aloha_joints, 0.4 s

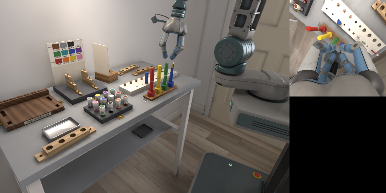R joints -18 37 -12 124 -31 66 120, 480 59 169, 5 20 -98, -34 -92 -21, 23, tips 0 -21 158, 21 0 157, 0 21 157, -21 0 158. Torso joints 499. Base. Camera 173 850 408, 41 -77 -48, -87 -49 4
[-0.310, 0.643, -0.212, 2.168, -0.538, 1.149, 2.088, 0.14, 0.000, -0.021, 0.158, 0.021, 0.000, 0.157, 0.000, 0.021, 0.157, -0.021, 0.000, 0.158, 0.499, 0.000, 0.000, 0.000]

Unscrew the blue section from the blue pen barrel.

[-0.324, 0.791, -0.232, 2.276, -0.570, 1.090, 2.515, 0.14, 0.000, -0.021, 0.158, 0.021, 0.000, 0.157, 0.000, 0.021, 0.157, -0.021, 0.000, 0.157, 0.499, 0.000, 0.000, 0.000]
